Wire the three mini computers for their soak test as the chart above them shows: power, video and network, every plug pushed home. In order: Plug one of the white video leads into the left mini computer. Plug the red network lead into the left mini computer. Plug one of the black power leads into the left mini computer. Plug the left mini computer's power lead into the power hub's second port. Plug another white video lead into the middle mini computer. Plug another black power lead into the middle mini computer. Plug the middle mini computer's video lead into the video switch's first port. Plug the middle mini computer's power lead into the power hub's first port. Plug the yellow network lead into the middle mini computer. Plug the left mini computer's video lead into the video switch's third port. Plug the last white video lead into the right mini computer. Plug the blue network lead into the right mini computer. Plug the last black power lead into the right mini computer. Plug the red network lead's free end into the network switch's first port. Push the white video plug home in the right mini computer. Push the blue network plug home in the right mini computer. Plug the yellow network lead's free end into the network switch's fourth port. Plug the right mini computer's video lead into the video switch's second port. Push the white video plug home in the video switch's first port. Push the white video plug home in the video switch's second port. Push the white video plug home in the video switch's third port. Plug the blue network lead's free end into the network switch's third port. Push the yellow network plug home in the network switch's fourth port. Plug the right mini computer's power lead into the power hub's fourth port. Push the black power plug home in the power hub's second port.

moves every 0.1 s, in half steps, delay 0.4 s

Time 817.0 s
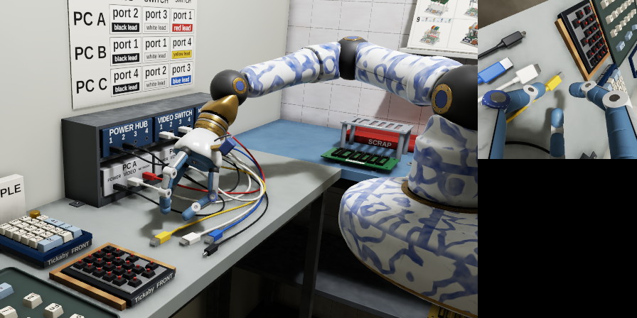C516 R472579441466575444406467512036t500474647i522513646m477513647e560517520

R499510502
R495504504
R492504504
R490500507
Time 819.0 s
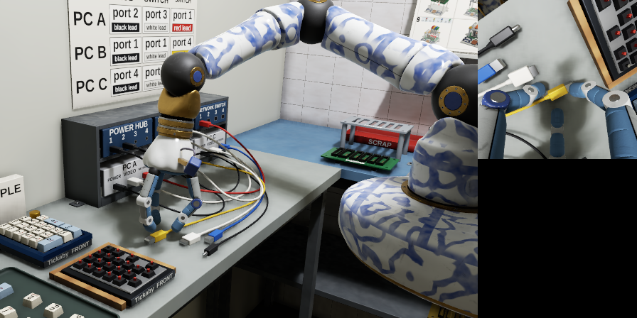C516 R468583436490598483401490504036t500474647i522513646m477513647e533497496

R498514499
R502512501
R500510500
R500508500
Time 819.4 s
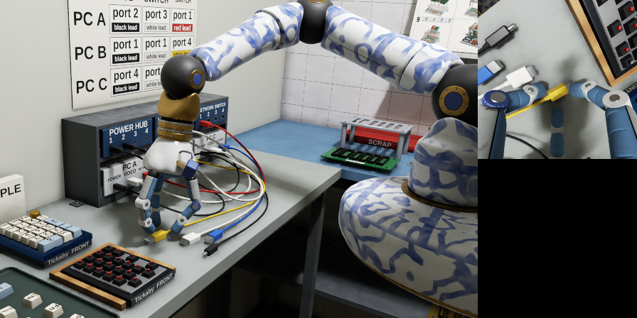C516 R467584436489598484401490509036t500474647i522513646m477513647e533497496

R500508500
Rt500503500i498499500m503499500
Rt500505500i496498500m504497500
hold
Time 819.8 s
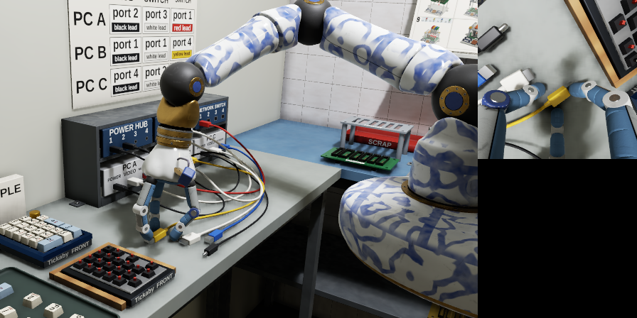C516 R467587436488598484401490512036t500474647i522513646m478513647e532498495

Rt500505500m504497500
Rt500505500i497498500m504498500
Rm504498500
Rt500505500i497498500m505498500
